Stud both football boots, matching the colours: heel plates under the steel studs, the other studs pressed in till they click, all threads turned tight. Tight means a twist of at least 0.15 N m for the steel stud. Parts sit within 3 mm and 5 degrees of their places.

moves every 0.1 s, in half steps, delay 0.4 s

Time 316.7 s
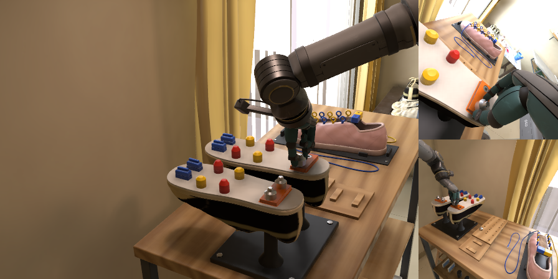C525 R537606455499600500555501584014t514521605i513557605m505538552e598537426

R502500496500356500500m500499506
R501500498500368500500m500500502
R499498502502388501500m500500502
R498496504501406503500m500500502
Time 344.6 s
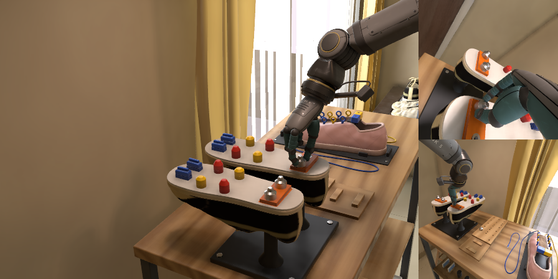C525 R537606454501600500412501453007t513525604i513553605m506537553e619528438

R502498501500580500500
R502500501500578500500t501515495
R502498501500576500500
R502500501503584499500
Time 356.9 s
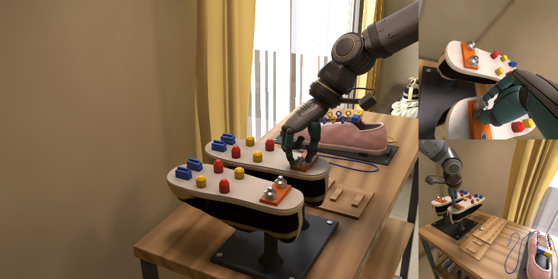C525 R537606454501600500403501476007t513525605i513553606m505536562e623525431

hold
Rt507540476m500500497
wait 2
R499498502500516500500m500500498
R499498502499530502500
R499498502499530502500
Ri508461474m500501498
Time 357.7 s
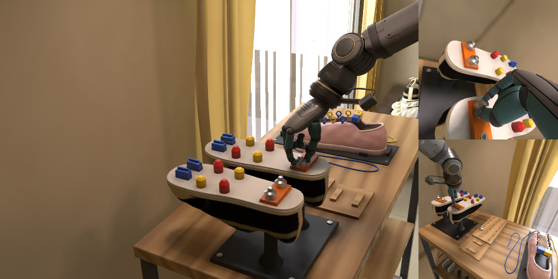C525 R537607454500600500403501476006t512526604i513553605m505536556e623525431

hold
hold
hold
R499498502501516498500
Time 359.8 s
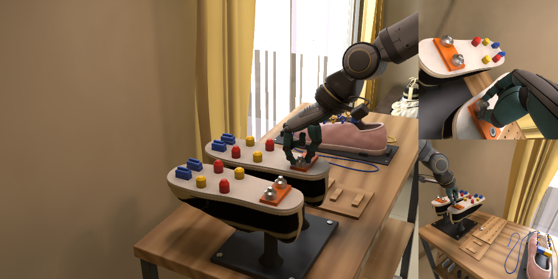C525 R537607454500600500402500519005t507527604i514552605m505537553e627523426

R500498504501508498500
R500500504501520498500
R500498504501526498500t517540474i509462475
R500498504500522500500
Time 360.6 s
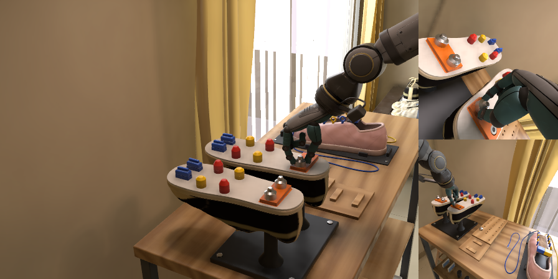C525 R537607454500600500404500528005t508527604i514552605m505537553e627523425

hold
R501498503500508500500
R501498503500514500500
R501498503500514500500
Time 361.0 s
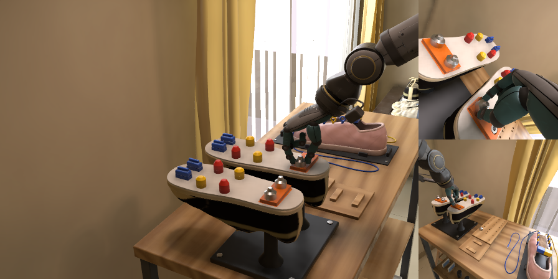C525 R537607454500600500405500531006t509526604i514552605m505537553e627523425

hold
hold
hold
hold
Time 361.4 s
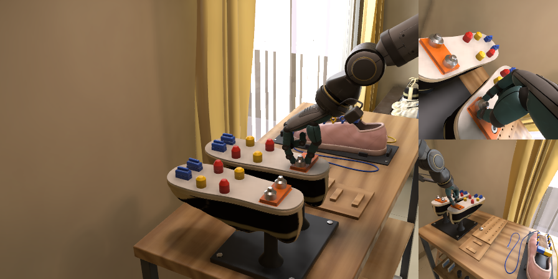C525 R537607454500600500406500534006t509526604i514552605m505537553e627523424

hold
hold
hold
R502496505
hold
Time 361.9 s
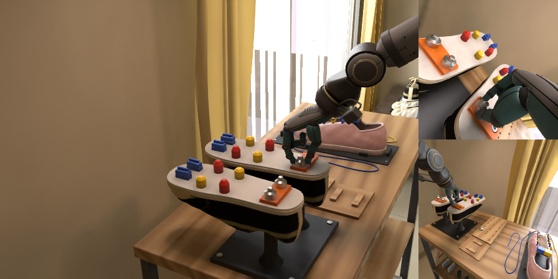C525 R537607454500600500407500536006t509526604i514552605m505537553e627523424

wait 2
R503496504500494500500t514534482i505469484
R501496503500488500500t506512497i501489497
R501494503500488500500t500499500i500501500
R501492503
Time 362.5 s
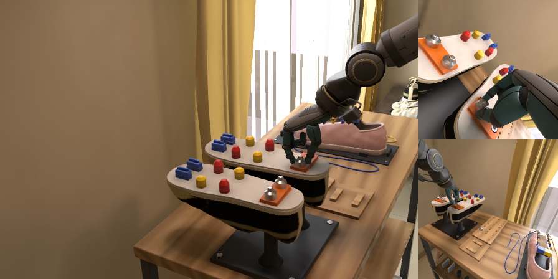C525 R537607454500600500407500536006t510526604i514552605m505537553e627523424

R501488503t500499499i500502499
R502480505t500499499
R503466520500496500500t501494500i500505500m500500502
R507454542500490500500i499506500m500499505
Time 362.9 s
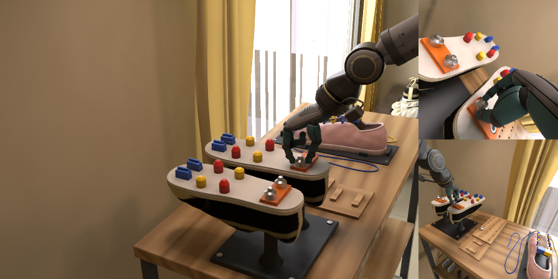C525 R537606454500600500405500531009t509524604i514554606m505537553e627523424

R514458580500480500500t502495501i499503501m500500505
R520472615500472500500t502498500i499501500m500500505
R524490638498466499500t502500500m500500505
R524508646500464500500
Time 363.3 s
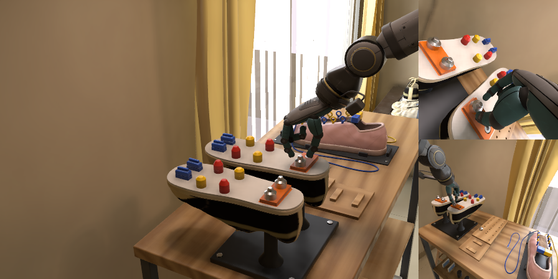C525 R537603456500600500405500530013t510521604i514557605m505537553e628523424

R518544628500460500500m500500502
R512582601502458501500m500500502
R503618567502458501500
R495638543500460500500
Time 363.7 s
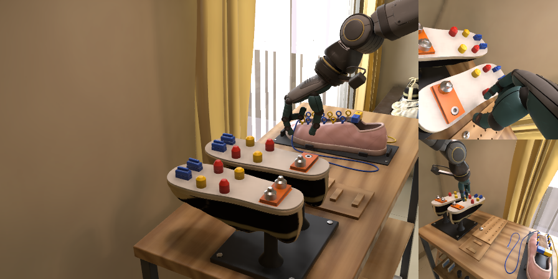C525 R540598472501600500401501516017t512519604i513560605m505537560e627524428

R492644528500462500500
R492642519500466500500
R495626513502474501500
R496602507
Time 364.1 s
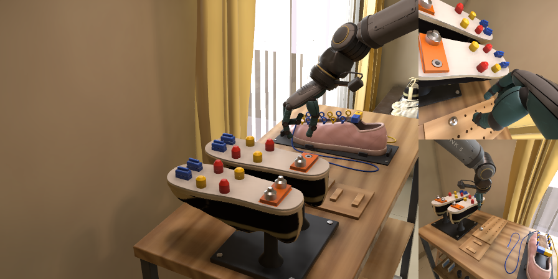C525 R541611488501600500400501494017t512519604i513560605m505536562e619529442

R498566504
R499534502
hold
hold
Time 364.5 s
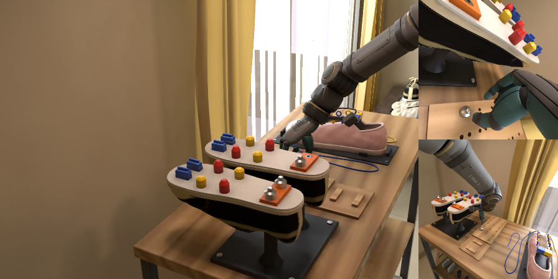C525 R540632491501600500403501477017t512519604i513560605m505537562e612540455

hold
hold
hold
hold
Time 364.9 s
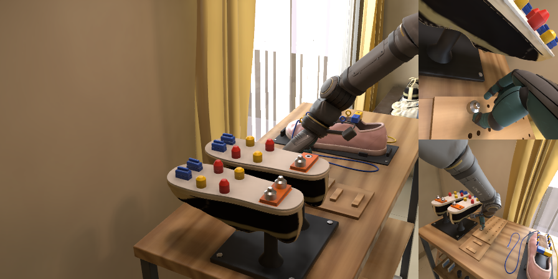C525 R540639491501600500403501475017t512519604i513560605m505537562e610544459

R499500497
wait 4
R501508498
R501518498499502502500
R502526496
R501524498
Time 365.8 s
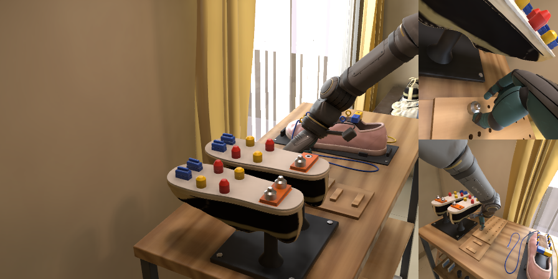C525 R540639491501600500403501475017t512519604i513560605m505537562e610544459

R500518500
R500512500
hold
hold
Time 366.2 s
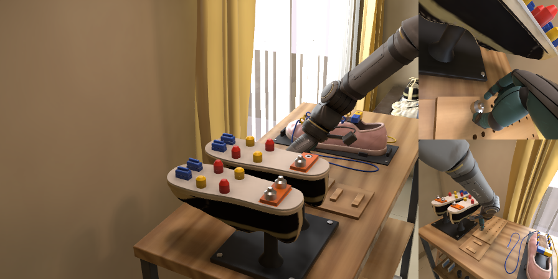C525 R540641490500600500403500476017t512519604i513560605m505537562e610545460

hold
Rt500502500i500498500
Rt500504500i500496500
Ri500496500
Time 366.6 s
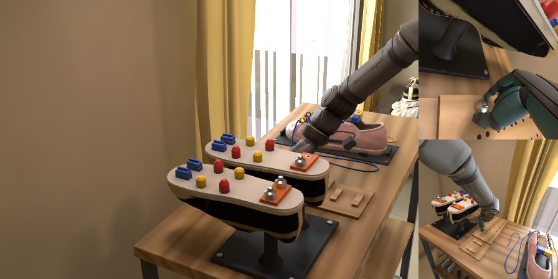C525 R540643490500600500403500476017t512519604i513560605m505537562e610546461

Rt500504500i500496500
Rt500503500i500495500
Rt500503500
Rt500499500i500499500
Rt501507498i501493498m500500499
Rt501515496i502486495m500500497
Rt502520493i503481492
Ri503482493m500500497
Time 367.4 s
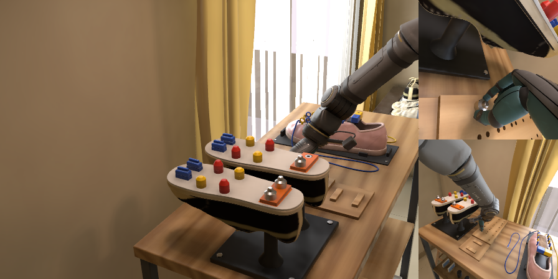C525 R540643490500600500403500476010t513523604i513555606m505537562e610546461

R500496500t502519493i503482493m500500497
R499494502
R500488500m500500497
R500482500
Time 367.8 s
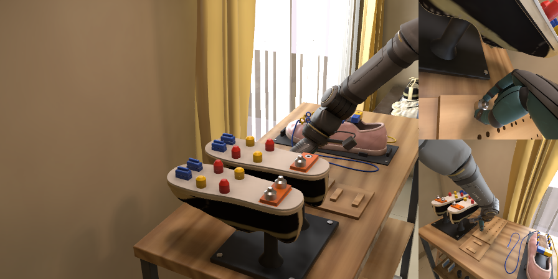C525 R540643490500600500403500476007t513525604i513553605m505537560e610546461

R500474500
R500464500500498500500m500500498
R503444499500488500500
R505420496500474500500
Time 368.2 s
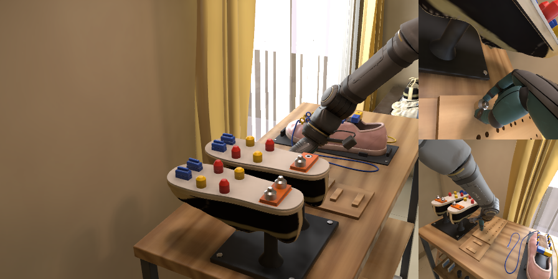C525 R540643490500600500403500476007t513525604i513553605m505537557e610546461

R506396492500462500500m500501498
R508380489498454499500
R508372489498450499500
R509370487498448499500
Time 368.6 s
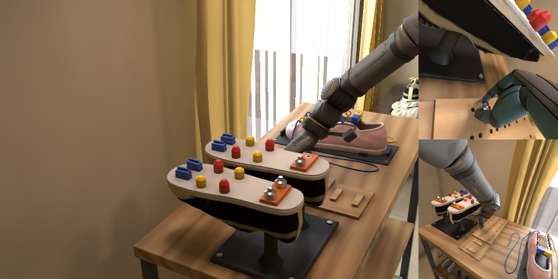C525 R540638490500600500403500475007t513525604i513553605m505537555e611543459

R509378482500446500500
R507390474500446500500
R507414449500446500500
R503438422500446500500
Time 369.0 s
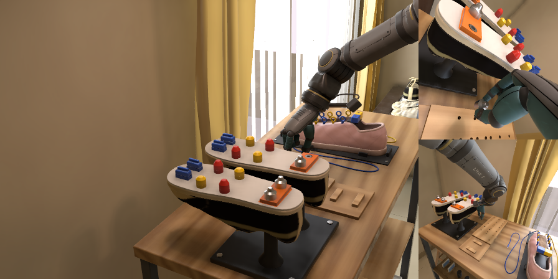C525 R541621489500600500411500454008t513525604i513553605m506538553e613539455

R501464396498446499500
R501486387498450499500
R500512402498460499500
R501532430500472500500
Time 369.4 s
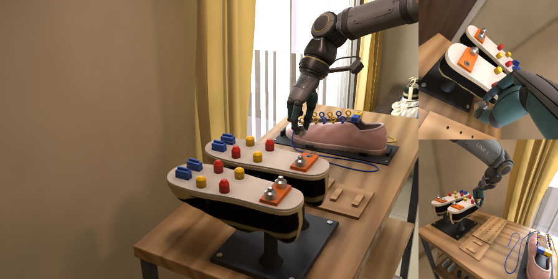C525 R542603485500600500428500431008t513525604i513553605m506538553e614537453

R500532462
hold
hold
hold
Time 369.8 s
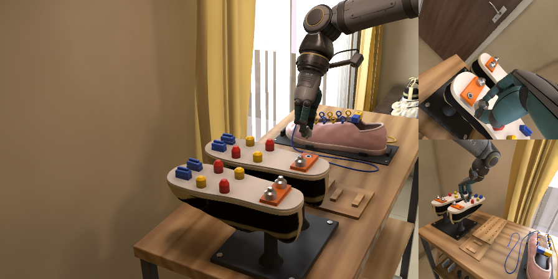C525 R542599469500600500450500414008t513525604i513553605m506538553e614534448

hold
R501502498
R499506497
R499508497
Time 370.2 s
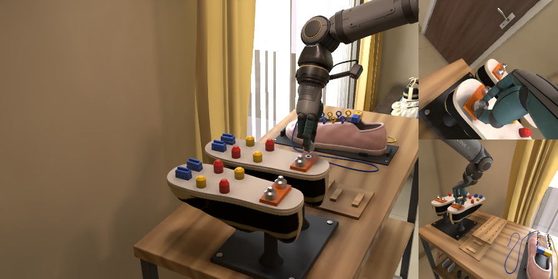C525 R542603464500600500455500411008t513525604i513553605m506538553e614534448

R499508497
R500508500
R500508500
R501508503
R501508503
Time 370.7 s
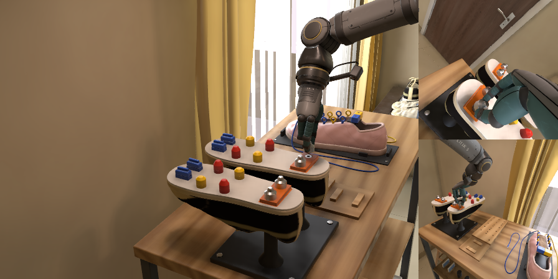C525 R542604463500600500455500411008t513525604i513553605m506538553e614534448

hold
hold
hold
R502502501501506498500
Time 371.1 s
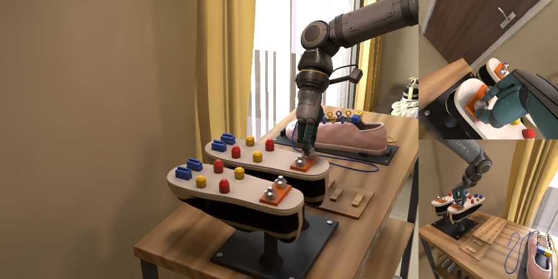C525 R542605463500600500455500411008t513525604i513553605m506538553e614534448

R502502501501518498500
R502502501501552498500t501518494
R502502501500590500500
R501502503500622500500
R501502503500638500500
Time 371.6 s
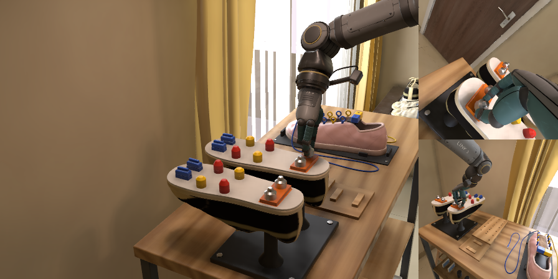C525 R542606463500600500454500411007t512525604i513553605m506538553e614534448

R501502503500642500500
R503502504500640500500
R503502504500622500500
R503502504500604500500t504517495i503482494
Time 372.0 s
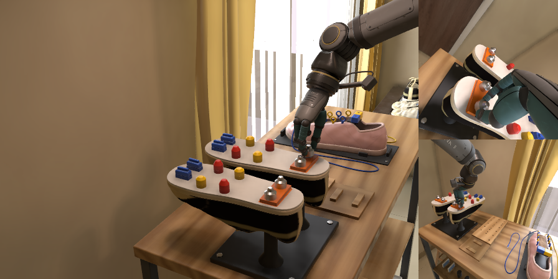C525 R542606463500600500420500441007t511525604i513553605m506538553e619529442

R503502504502588501500
R502502501501580503500
R502502501501576503500
R500502500499576502500
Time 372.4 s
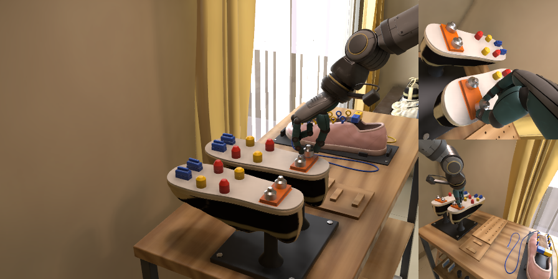C525 R542606463501600500400501508007t511526604i513554605m506538553e627524429

R502502501500576500500
R501502503501590498500
R501502503503610499500
R501502503503628499500
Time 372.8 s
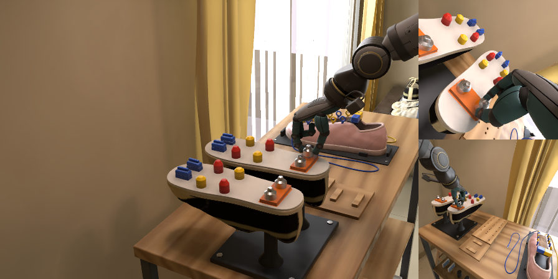C525 R542606463500600499413501550007t513527604i513555605m506538553e630523424

R501502503503638499500
R501502503503642499500
R501502503503644499500
R501502503504644497500
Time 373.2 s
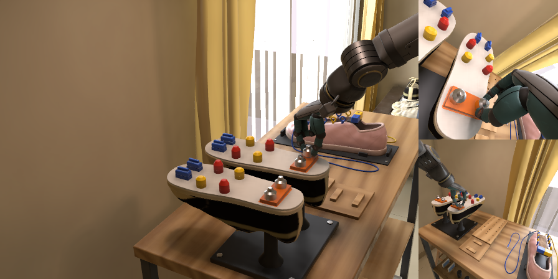C525 R542606463501600498447502585007t513527604i513555605m506538553e627523424

R502504501502644496500
R502504501501642498500
R502504501501642498500t501516494i503483494
R502502501501618498500t500508498i501492498
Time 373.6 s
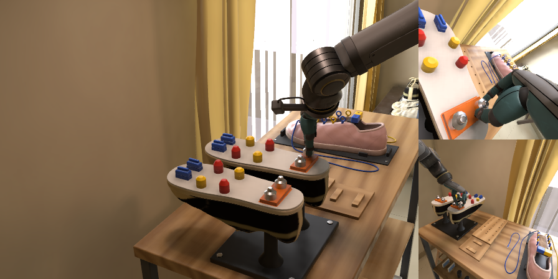C525 R542606463499600499520501598007t513526604i513553605m506538553e614527427

R502502501499584497500t501500500i500501500
R503502499499518497500t501499500
R503502499498450499500t501499500i500502500
R503500499500394500500t501498500i500502500
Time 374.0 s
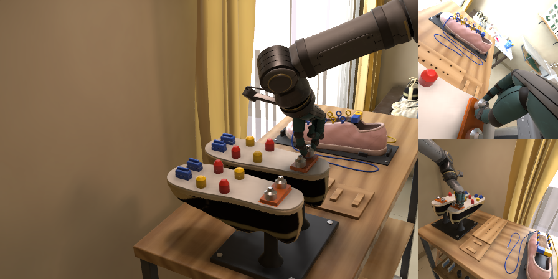C525 R542606463499600500582501557008t512525604i513553605m506538553e598537431

R502498501500364500500t500497500i500503500
R502496501500352500500t500496500i500504500m500499504
R500498500500350500500m500498506
R500498500500350500500m500499507
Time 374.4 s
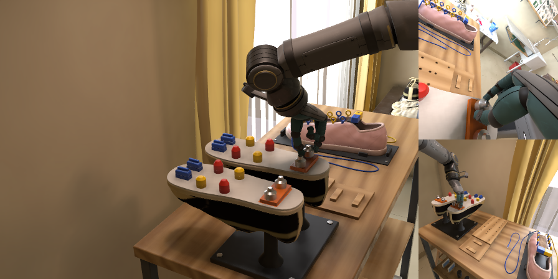C525 R542606463500600500587500550011t513523604i513555605m506538553e594541432

R500498500500350500500m500500505
R503498499500354500500m500501504
R503500499500360500500m500500502
R501500498499370502500m500500502
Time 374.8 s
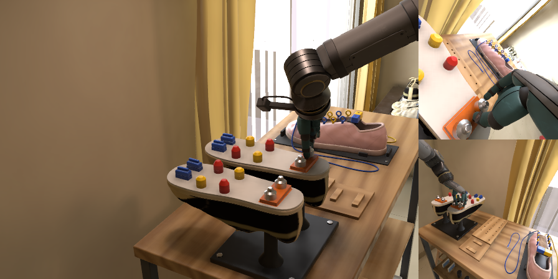C525 R542606463500600499527501596016t513519604i513559605m506536557e608530428

R500498500499388502500
R498496504501406503500
R499496506501420503500
R499498506501424503500
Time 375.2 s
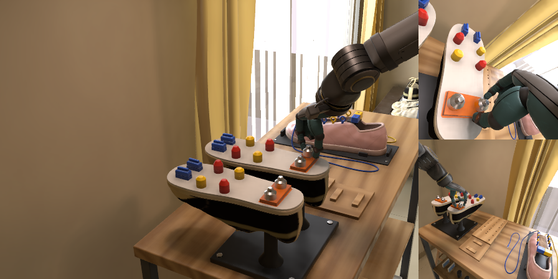C525 R543606463501600499451501587017t513519604i513560605m506536562e624524424

R500498504502422501500
R498498504502418501500
R496496503501414503500
R496498500499400502500
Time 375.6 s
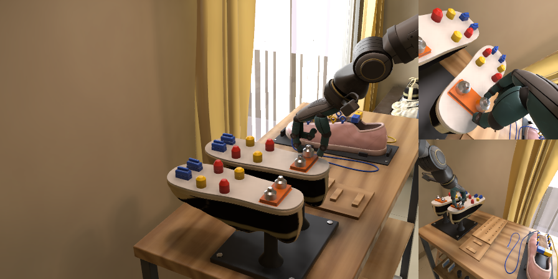C525 R543606463501600499414501551017t513519604i513560605m506536562e630523424

R496498500498380504500
R496498500499362502500
R497498501498354504500
R499498502499350502500
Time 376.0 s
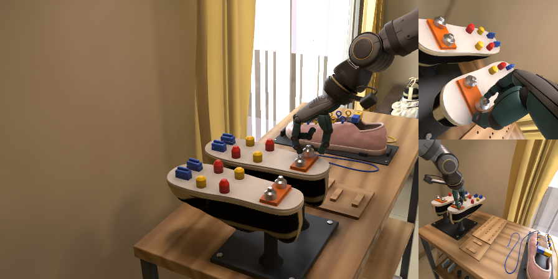C525 R543606463502600500401502510017t513519604i513560605m506536562e628523426

R501500503497350501500t500501500i500498500e429566591
R502500501498350499500t500505500i500494500
R503500504498352499500
R503498504498382499500t500505500i500494500
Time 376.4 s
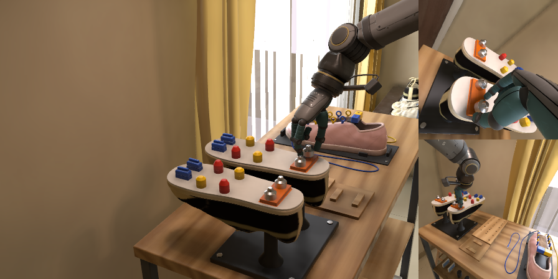C525 R542606463501600500418501442017t513519604i513560605m506536562e621527437

Rt500504500i500494500
R502498501500468500500t500501499i500497499
Rt500507498i501490497m500500499
Rt501514495i503484494m500500497
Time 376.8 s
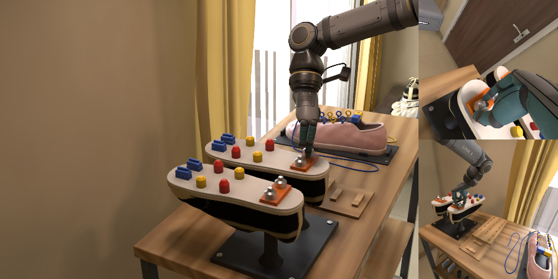C525 R542606463500600500486500401011t513522604i513555606m506536562e609537450

Rt501518494i503481493
R502498501500504500500m500500497
R502498501500518500500i503481493m500500497
R502498501500536500500
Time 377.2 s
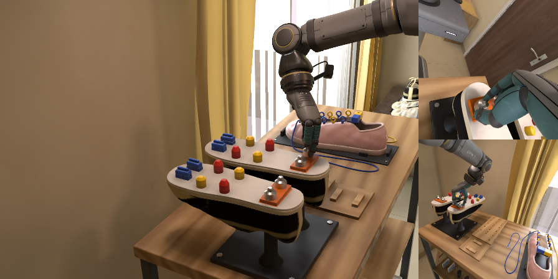C525 R542606463500600500508500400008t513524604i513554605m506536562e604543452

R502498501500562500500t502518494m500500497
R501498503500586500500
R501498503500614500500
R501498503500634500500t502516495i503484494m500500498
R501498503500646500500t502517494i503482493m500500498
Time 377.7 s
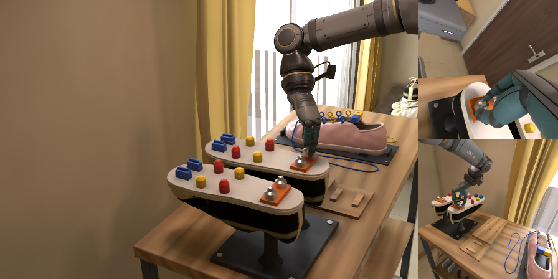C525 R542606463500600500501500400007t512525604i513553605m506537558e605542452

R501498503500650500500m500500498
R503498504500652500500m500501498
R503498504502646501500
R503498504502626501500
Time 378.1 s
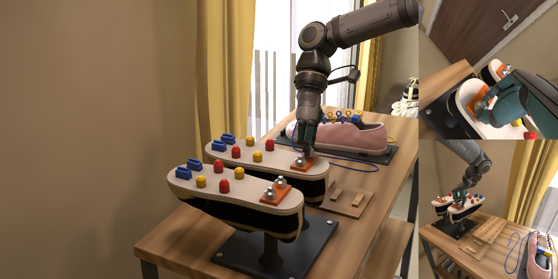C525 R542606463501600500450500413007t512525604i513553605m506537556e614533447

R504498502502606501500
R504498502502590501500
R504498502500582500500
R502498501500578500500
